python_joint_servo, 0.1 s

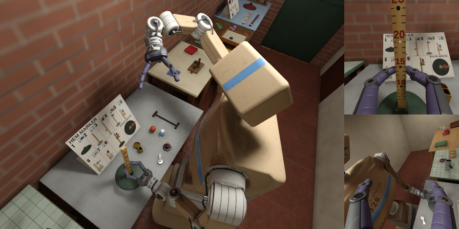R joints 120 42 -97 96 -16 63 -146, 325 -54 663, -35 85 -38, 89 17 -42, 126, tips 0 -74 146, 0 74 147. L joints -9 8 -34 77 17 24 99, 419 114 164, 94 -33 -1, -33 -94 1, 14, tips 0 14 145, 0 -17 146. Torso joints 643. Base. Camera 203 425 1121, 6 -60 -79, -96 -24 11
right.servo_j([2.096, 0.726, -1.685, 1.681, -0.282, 1.107, -2.543])
right.gripper.move(0.126)
right.move_thumb(0.000, -0.074, 0.146)
right.move_index(0.000, 0.074, 0.147)
left.servo_j([-0.164, 0.135, -0.597, 1.338, 0.298, 0.419, 1.724])
left.gripper.move(0.014)
left.move_thumb(0.000, 0.014, 0.145)
left.move_index(0.000, -0.017, 0.146)
torso.move(0.643)
base.move(0.000, 0.000, 0.000)

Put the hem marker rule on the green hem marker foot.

left.servo_j([-0.157, 0.126, -0.595, 1.307, 0.297, 0.438, 1.726])
left.gripper.move(0.001)
left.move_thumb(0.000, -0.019, 0.125)
left.move_index(0.000, 0.034, 0.105)
